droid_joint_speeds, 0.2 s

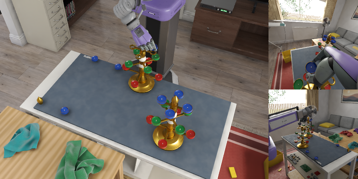R joints -19 99 53 42 -82 -25, 514 313 307, -41 29 -87, 58 81 0, 18, tips 15 19 122, 15 70 123, 7 34 80, -8 30 72, -17 31 64. Torso joints 686. Base. Camera 1427 774 1163, -56 -35 -76, -53 85 0

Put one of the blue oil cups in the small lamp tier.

[-0.01, -0.03, 0.009, -0.01, 0.00, 0.01, 0.97, 0.004, 0.017, -0.005, 0.005, -0.022, -0.008, 0.001, -0.004, -0.006, 0.001, -0.006, -0.002, 0.001, -0.005, -0.018, 0.000, 0.000, 0.000, 0.00]
